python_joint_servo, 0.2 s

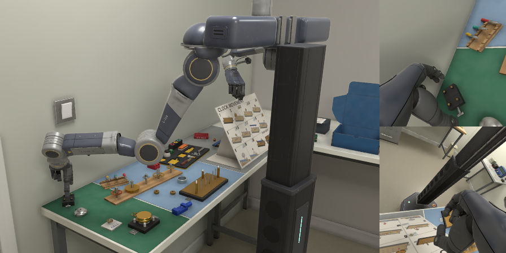R joints 66 99 -103 88 127 -102 -132, 347 -326 301, 0 0 -100, -88 47 0, 8, tips 17 31 107, 18 63 108, 6 43 74, -10 41 66, -22 39 60. L joints 40 35 6 52 33 -79 -80, 508 448 68, 0 -1 -100, -86 51 0, 84, tips 15 2 125, 23 -97 126, 6 -97 125, -10 -40 66, -21 -39 59. Torso joints 772. Base. Camera -608 966 666, 67 -68 -30, -71 -70 2
right.servo_j([1.145, 1.723, -1.805, 1.544, 2.211, -1.775, -2.298])
right.gripper.move(0.008)
right.move_thumb(0.017, 0.031, 0.107)
right.move_index(0.018, 0.063, 0.108)
right.move_middle(0.006, 0.043, 0.074)
right.move_ring(-0.010, 0.041, 0.066)
right.move_little(-0.022, 0.039, 0.060)
left.servo_j([0.693, 0.615, 0.105, 0.901, 0.579, -1.374, -1.392])
left.gripper.move(0.084)
left.move_thumb(0.015, 0.002, 0.125)
left.move_index(0.023, -0.097, 0.126)
left.move_middle(0.006, -0.097, 0.125)
left.move_ring(-0.010, -0.040, 0.066)
left.move_little(-0.021, -0.039, 0.059)
torso.move(0.772)
base.move(0.000, 0.000, 0.000)

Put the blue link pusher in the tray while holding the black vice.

right.servo_j([1.146, 1.723, -1.805, 1.545, 2.211, -1.775, -2.298])
right.move_index(0.017, 0.063, 0.108)
right.move_little(-0.021, 0.039, 0.060)
left.servo_j([0.692, 0.621, 0.111, 0.840, 0.578, -1.308, -1.409])
left.gripper.move(0.087)
left.move_thumb(0.015, 0.004, 0.125)
left.move_middle(0.006, -0.098, 0.125)
left.move_ring(-0.010, -0.040, 0.067)
left.move_little(-0.021, -0.039, 0.060)
